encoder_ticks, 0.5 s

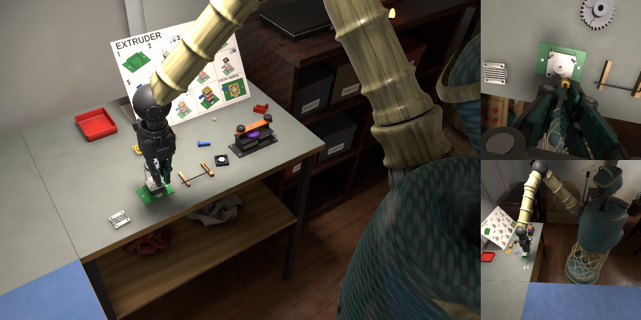R joints 146 22 11 114 -40 -40 -105, 680 -270 92, 2 1 -100, -72 -69 -2, 11. Torso joints 557. Base. Camera 293 447 895, 17 -71 -68, -97 -26 2
3714,2298,2172,3344,1598,1598,853,11,557,0,0,2048

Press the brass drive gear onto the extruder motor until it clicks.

3698,2312,2195,3327,1596,1567,805,0,557,0,0,2048
